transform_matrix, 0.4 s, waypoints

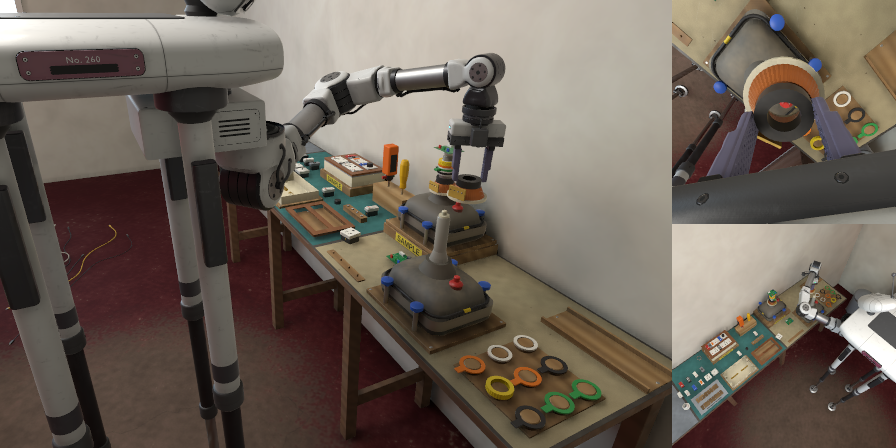R 703 -113 1120, 0 0 -100, 85 -52 0, 52. Base. Camera -27 -864 1470, 42 80 -43, 89 -46 2
matrix: 0.522 0.853 -0.003 0.703 0.853 -0.522 -0.003 -0.113 -0.004 -0.001 -1.000 1.120; gripper: 0.052
base: 0.000 0.000 0.000

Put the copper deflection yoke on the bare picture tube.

matrix: 0.490 0.872 -0.008 0.645 0.872 -0.490 -0.004 -0.113 -0.008 -0.005 -1.000 1.115; gripper: 0.039
